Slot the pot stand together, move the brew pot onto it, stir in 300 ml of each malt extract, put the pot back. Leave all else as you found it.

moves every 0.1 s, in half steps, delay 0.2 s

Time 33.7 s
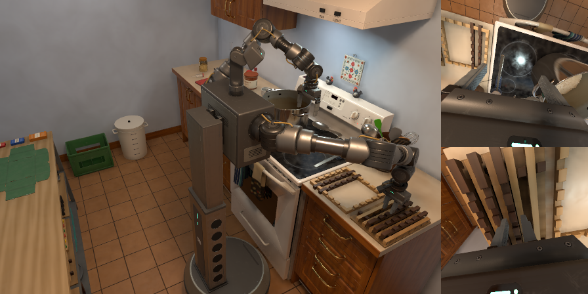C533 R686752505500600500453500588027e638655478 L609681613500600500452500588110e552588642

hold
hold
hold
R500516500500502500500
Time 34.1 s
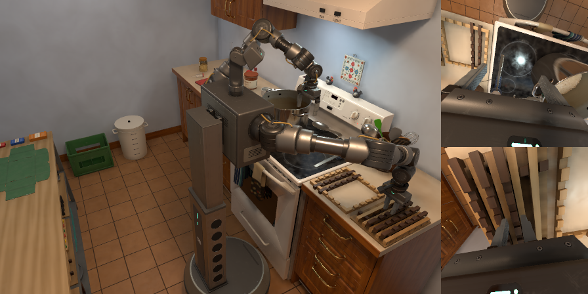C533 R686752505500600500453500589027e638656478 L609681613500600500452500588110e552588642

R500530502
R500538502500502502500
R500534502502502500473
R500522500
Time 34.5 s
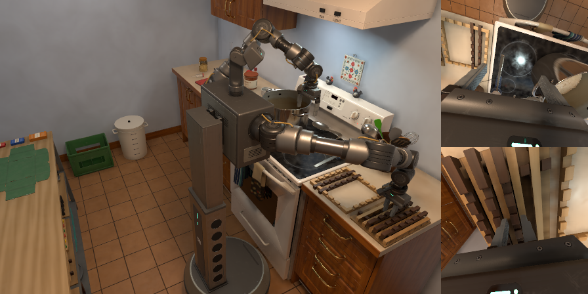C533 R687756505500600500454500589027e638657479 L609681613500600500452500588110e552588642

R498508498500500500500
hold
hold
R500498502
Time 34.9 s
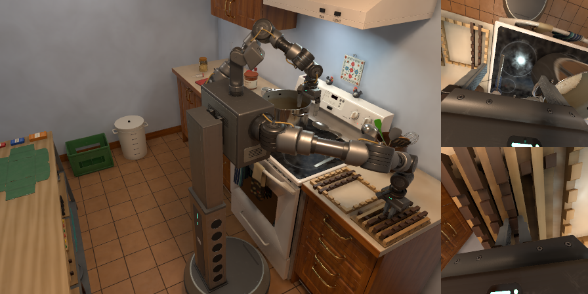C533 R687760505500600500455500589015e639660480 L609681613500600500452500588110e552588642

hold
hold
R500496500
R498484500
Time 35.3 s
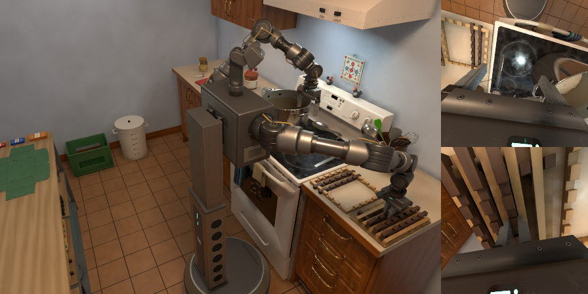C533 R687760505500600500455500589015e639660480 L609681613500600500452500588110e552588642

R495472505
R481470529
R463476559e502482502
R446488587e505486517
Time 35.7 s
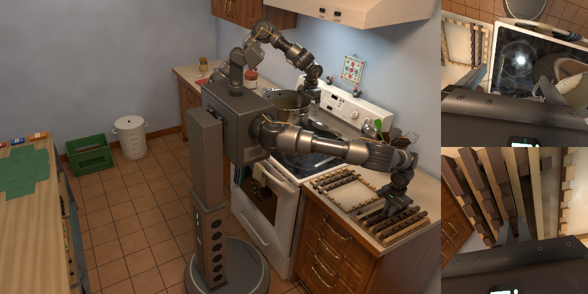C533 R686756505500600500455500589015e639659479 L609681613500600500452500588110e552588642

R438500604e512498530
R433508609e516504539
R433508609e517506549
R431510607e517510557
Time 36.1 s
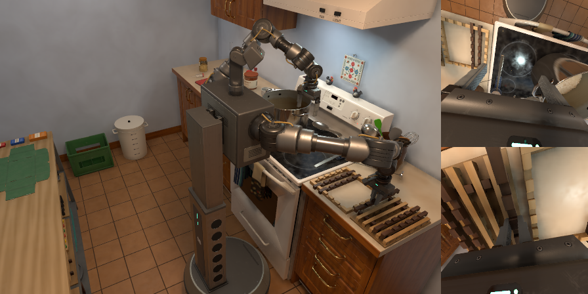C533 R675754523500600500455500589015e640657482 L609681613500600500452500588110e552588642

R433508605e518510566 Le502500500
R439512596e518512568
R449516583e514516565
R465520559e509516550
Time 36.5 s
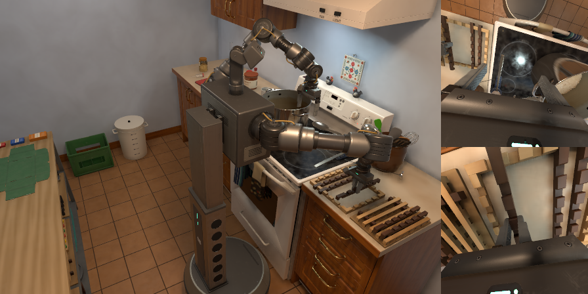C533 R662757545500600500455500589015e644658493 L609681613500600500452500588110e553588642

R476520537
R490512515
R497504504
hold
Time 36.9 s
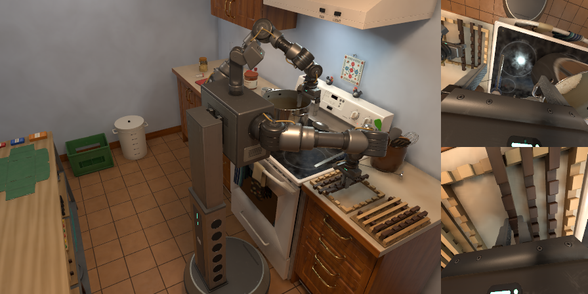C533 R655761557500600500455500589015e646661504 L609681613500600500452500588110e552588642

hold
hold
hold
R498504500
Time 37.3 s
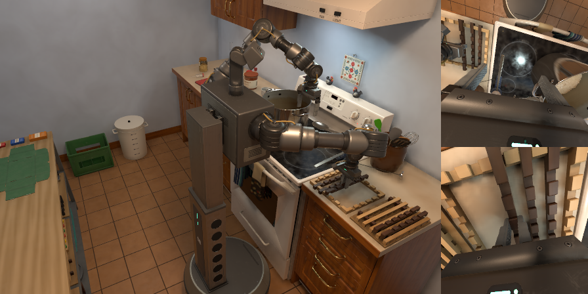C533 R655761557500600500455500589015e646662505 L609681613500600500452500588110e552588642

R498512500
R498518500
R500522500
R502524500
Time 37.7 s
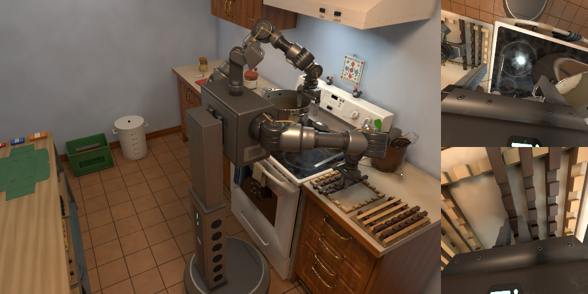C533 R655762557500600500455500589015e646662505 L609681613500600500452500588110e552588642

R500530500
R498534500
R498536500
R500526500
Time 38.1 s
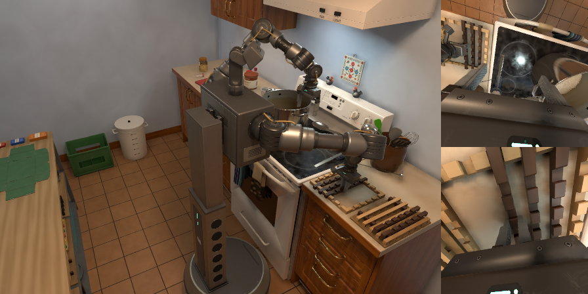C533 R655767557501600500455500589015e645665505 L609681613500600500452500588110e552588642

R500524500500500500500
R500512500
R498502500500500500512
R498498500
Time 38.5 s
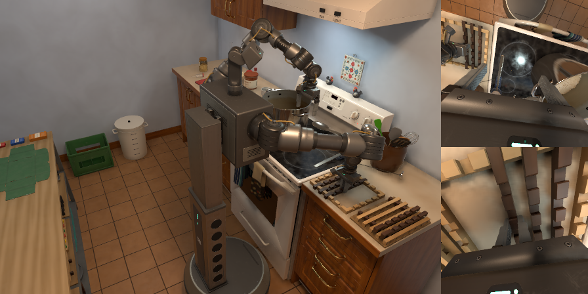C533 R655768557500600500455500589015e645667506 L608681613500600500452500588110e552588642

hold
R498496500
R498492500
R500480500
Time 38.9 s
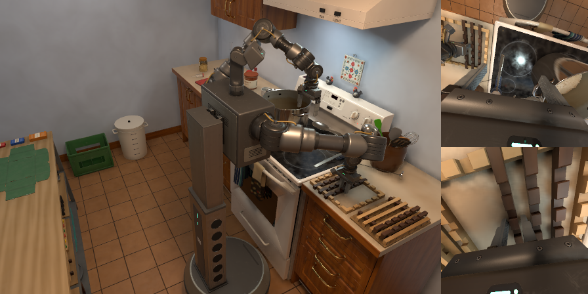C533 R655768557500600500455500589027e645667505 L609681613500600500452500588110e552588642

R503464496e503470496
R513444480
R527436456
R549450418
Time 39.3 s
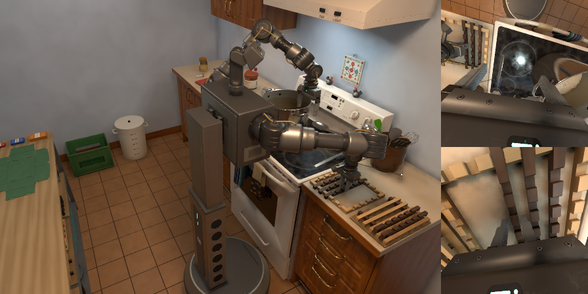C533 R656763556500600500455500589027e646664505 L609681613500600500452500588110e552588642

R566470385
R579482368e476484417
R579486368e477484428
R581484371e479484442
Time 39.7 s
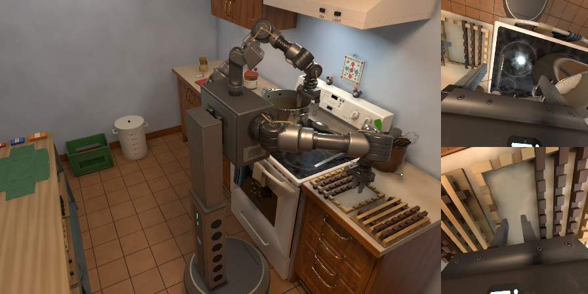C533 R666753538500600500455500589027e643657491 L609681613500600500452500588110e552588642

R576484374
R571488383
R563498394
R549508420
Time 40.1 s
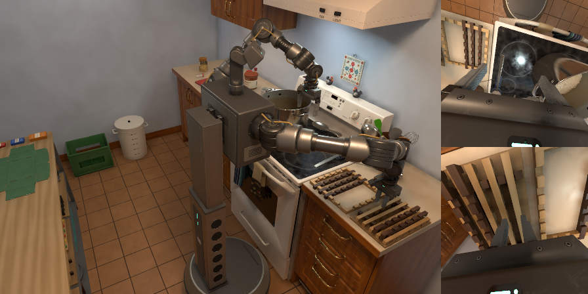C533 R682750511500600501455499589027e638654479 L609681613500600500452500588110e553588642

R532514450
R514510478
hold
hold
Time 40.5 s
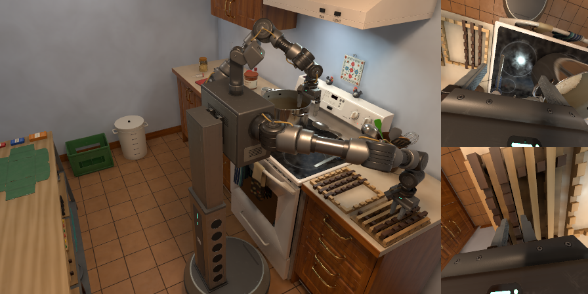C533 R691752496500600500455500589027e638656477 L609681613500600500452500588110e552588642

hold
R500500500
R502510500
R502524502
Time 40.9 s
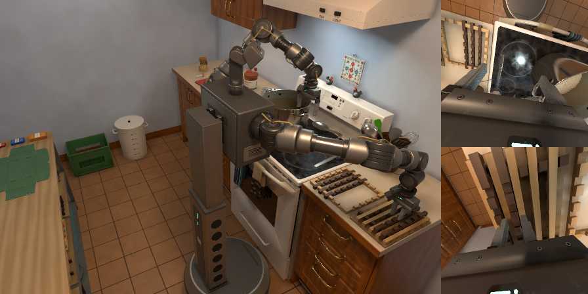C533 R690752496500600500455500589027e638656477 L609681613500600500452500588110e553588642

R499534504500498502500
R500536502
R500528502500500500473
R500514500
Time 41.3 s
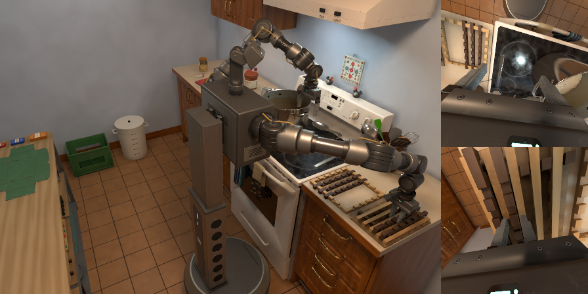C533 R691757497499600500454500589027e639659479 L609681613500600500452500588110e553588642

hold
hold
hold
hold
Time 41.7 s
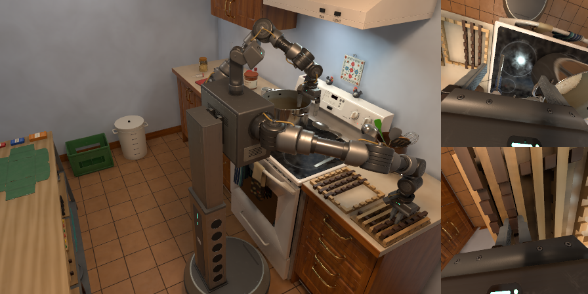C533 R691760497500600500454500589015e639661480 L609681613500600500452500588110e553588642

hold
hold
R500490502
R500476502
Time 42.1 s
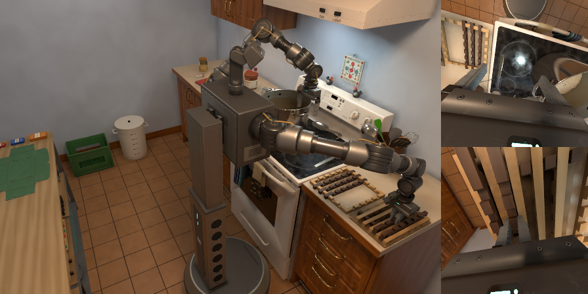C533 R691760496500600500454500589015e639661480 L609681613500600500452500588110e553588642

R489468517
R473472542e497474491
R455482572
R441496592
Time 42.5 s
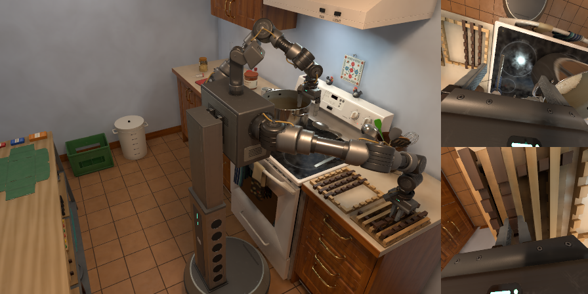C533 R689755499500600500454500589015e638659478 L609681613500600500452500588110e553588642

R435504605
R435508607
R435508607e518502543 Le500498500
R433508605e516500551
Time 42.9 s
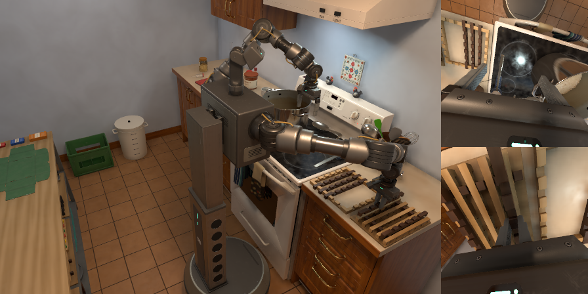C533 R678755518500600500454500589015e639657479 L609681613500600500452500588110e552588642

R436510599
R444516588
R457520568
R471520546
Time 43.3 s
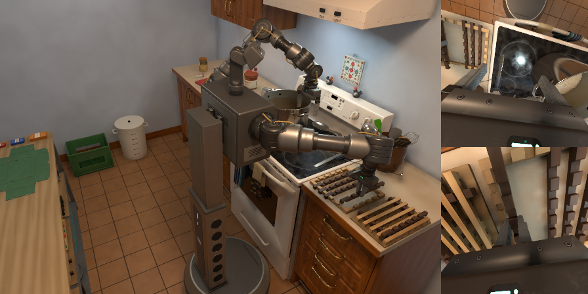C533 R667756537500600500454500589015e642658489 L609681613500600500452500588110e552588642

R484516526
R494508511500500500500
hold
hold
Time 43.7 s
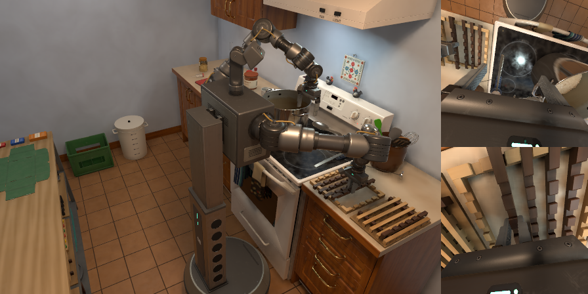C533 R660761548500600500454500589015e644661497 L609681613500600500452500588110e552588642

R498504498
R498510498
R498516498500500502500
R500520498
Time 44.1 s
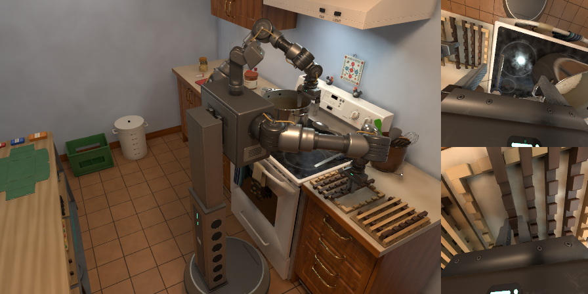C533 R660761548500600500454500589015e644662497 L609681613500600500452500588110e552588642

R500524500500500500500
R498530500
R498536500e502514514
R498538498e502516514
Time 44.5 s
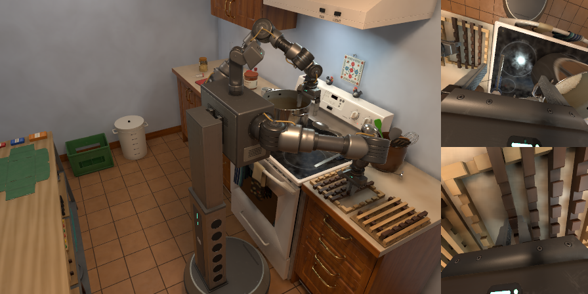C533 R660765547500600500454500589015e644664498 L609681613500600500452500588110e552588642

R498528498
R498522498
R498512498
R498500498500500502512
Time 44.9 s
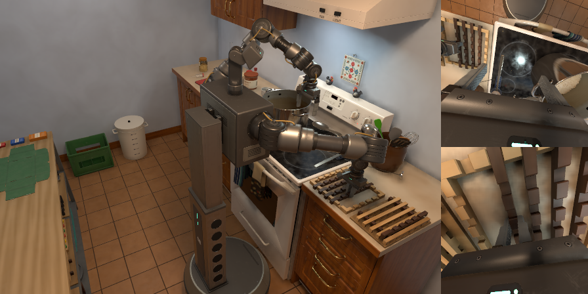C533 R660768548500600500454500589015e645665499 L608681613500600500452500588110e552588642

R498498498
R500496500
hold
R498492502
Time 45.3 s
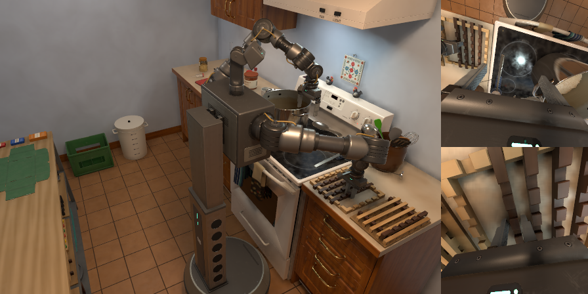C533 R660768547499600500455500589027e644665499 L610682613500600500452500588110e552588642

R500480500
R503462496
R513446480
R525438455
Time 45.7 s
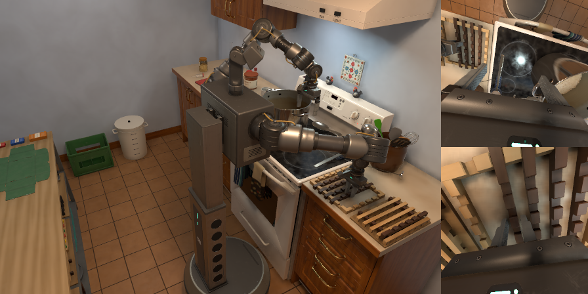C533 R660765547499600500454500589027e644664498 L609681613500600500452500588110e552588642

R547450420500500498500
R563470390e479476428
R576482372e478480434
R579484370
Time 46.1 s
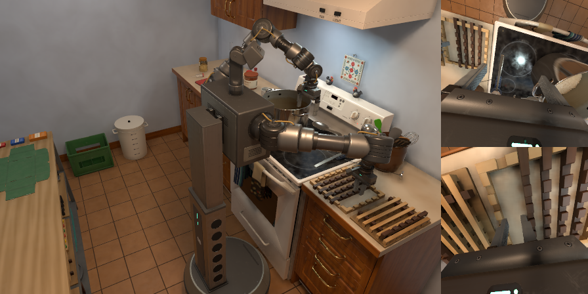C533 R667754536500600500454500589027e643658490 L609681613500600500452500588110e552588642

R578486372
R576486376
R571490383
R562498398
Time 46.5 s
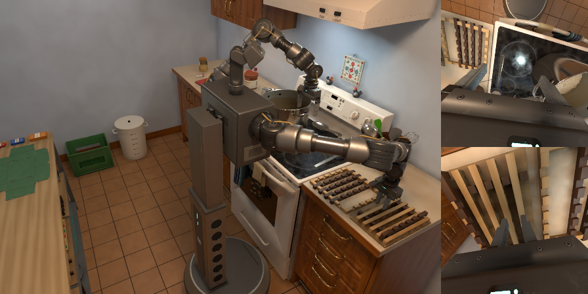C533 R682751509499600500454499589027e638655478 L609681613500600500452500588110e553588642

R546508424
R532512452
R516510478
hold
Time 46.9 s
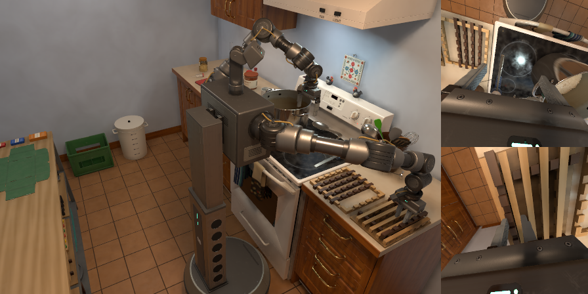C533 R693750491499600500454499589027e638657478 L609681613500600500452500588110e553588642

hold
hold
R500500500
hold
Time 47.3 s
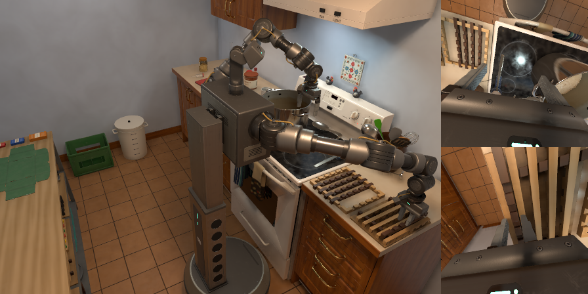C533 R695752488499600500454500589027e639658479 L609681613500600500452500588110e553588642

hold
hold
hold
R498498502
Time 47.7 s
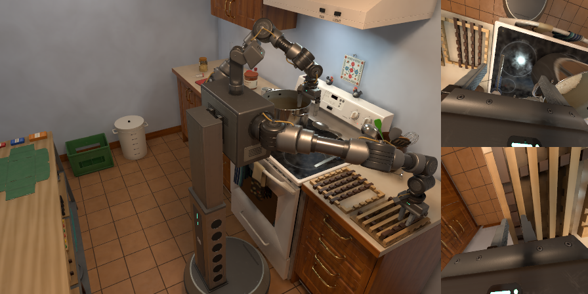C533 R695752488500600500454500589027e639658479 L609681613500600500452500588110e553588642

hold
hold
hold
R500516500
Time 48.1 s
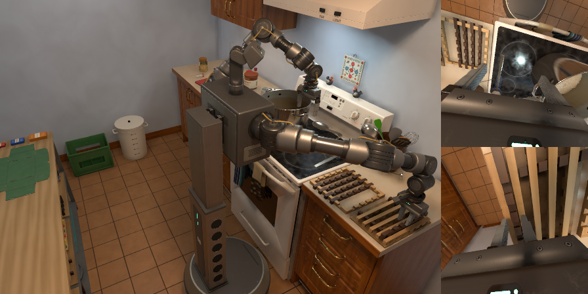C533 R695752488500600500454500589027e639658479 L609681613500600500452500588110e553588642

R500530502500498498500
R500538502
R502534500500500500473
R500522500
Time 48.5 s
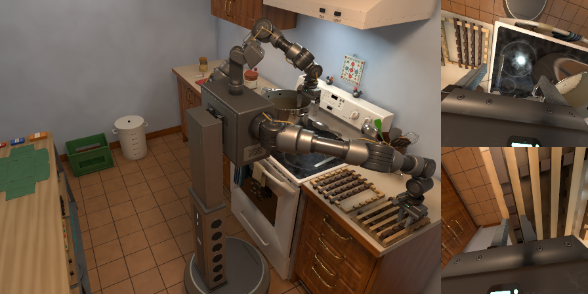C533 R695756488500600500454500589027e639660480 L609681613500600500452500588110e553588642

R500508500
hold
hold
hold
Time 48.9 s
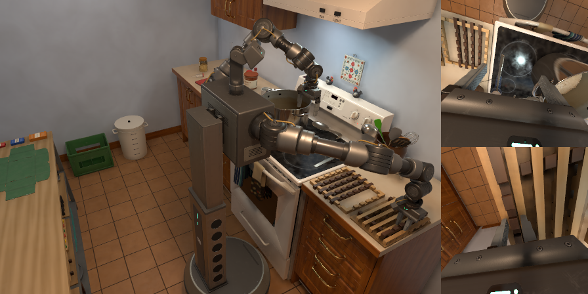C533 R695760488500600500454500589027e639663481 L609681613500600500452500588110e553588642

hold
hold
hold
hold
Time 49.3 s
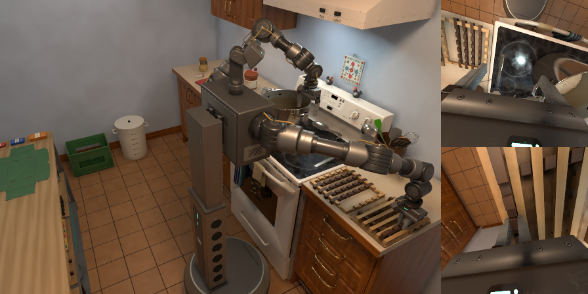C533 R695760488500600500454500589015e639663481 L609681613500600500452500588110e553588642

R500498500
R498482502
R492466511
R473466544
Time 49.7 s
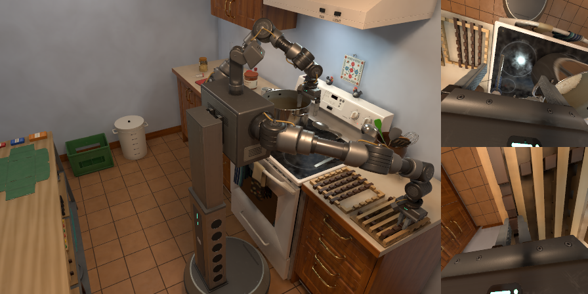C533 R695759488500600500454500589015e639663481 L609681613500600500452500588110e553588642

R449482579e491476478 Le500502500
R433496605e495482491
R425504618
R422508626
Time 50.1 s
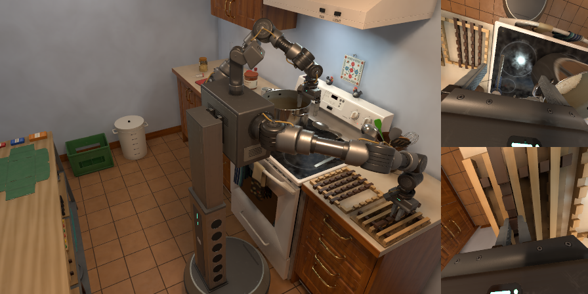C533 R688754499500600499454501589015e638659477 L609681613500600500452500588110e553588642

R424510624
R428514614
R436518601e518510551
R452522576
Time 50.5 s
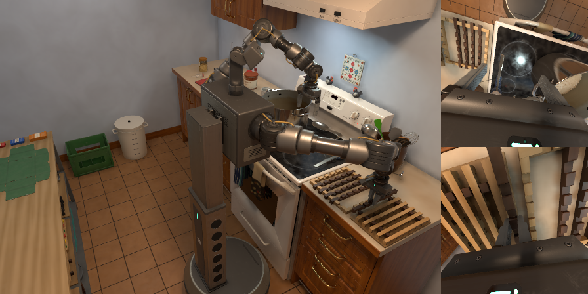C533 R673756524500600499454501589015e639659481 L609681613500600500452500588110e552588642

R468522550
R484516522
R495506505
hold
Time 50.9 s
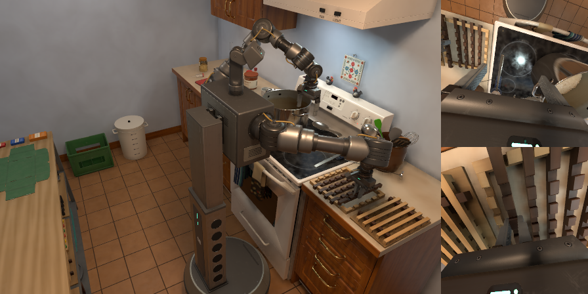C533 R665760538500600499454500589015e642661490 L609681613500600500452500588110e552588642

hold
hold
R500502500
R500508500
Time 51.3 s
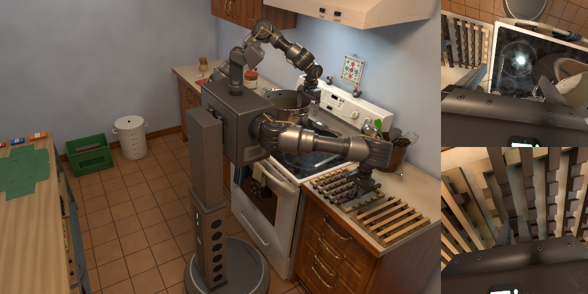C533 R664761538500600500454500589015e643662490 L609681613500600500452500588110e552588642

R500516500
R500522500
R500526500
R498528500
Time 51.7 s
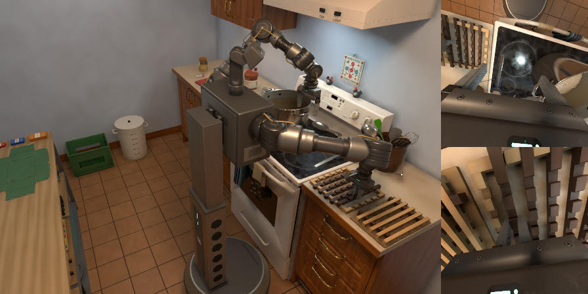C533 R664763538500600500454500589015e643663490 L609681613500600500452500588110e552588642

R500534500
R500538500
R500528500
R500522500
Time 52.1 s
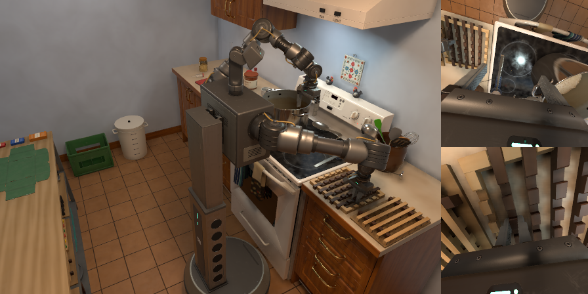C533 R664767538500600500454500589015e643666491 L609681613500600500452500588110e552588642

R500512500
R500500500500500500512
R500498500
R500496500
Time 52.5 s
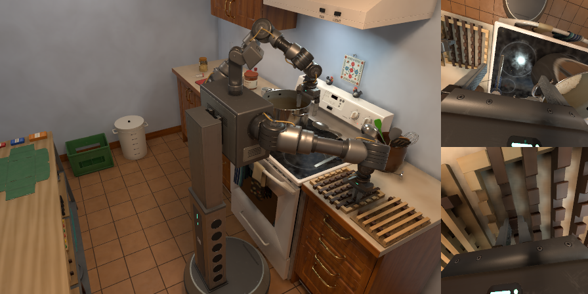C533 R664767538500600500454500589015e643666492 L609681613500600500452500588110e552588642

hold
R498494500
R498480500
R503462494e500474490
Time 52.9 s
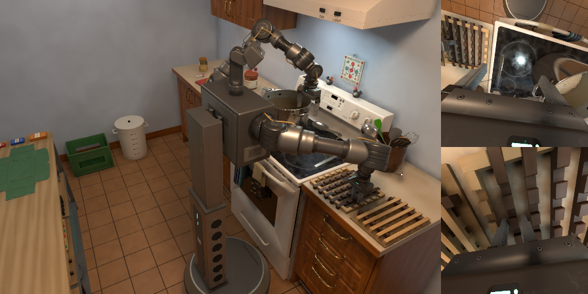C533 R664767539500600500454500589027e643666491 L609681613500600500452500588110e552588642

R513446466e491460466
R525440431e481460442
R533450406e476470430
R538470397e476482434
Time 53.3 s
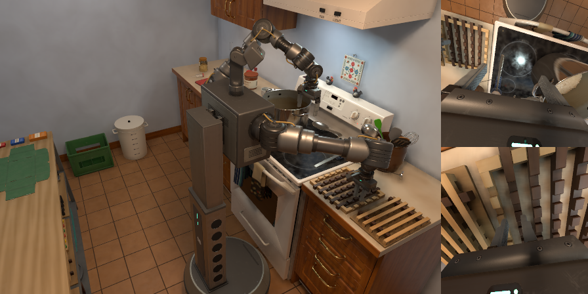C533 R666759534500600500454500589027e642662488 L610681613500600500452500588110e552588642

R533492416
R523506445
R510508475
hold
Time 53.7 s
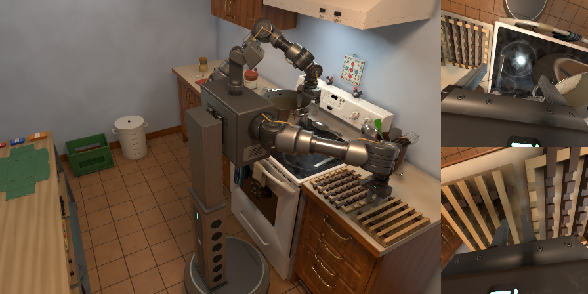C533 R672753517500600500454500589027e637657475 L609681613500600500452500588110e553588642

hold
hold
hold
R508514503
